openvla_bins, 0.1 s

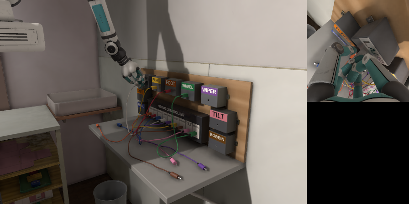R -73 -101 1213, 52 71 48, 51 19 -84, 21, tips 0 -19 145, -20 6 98, 4 16 147, -11 16 147, 8 3 132. Base. Camera 415, -2 -97 -24

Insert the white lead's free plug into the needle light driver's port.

128 127 127 128 128 128 11 128 128 128 128 128 128 130 127 129 129 127 128 128 128 127 128 128 128
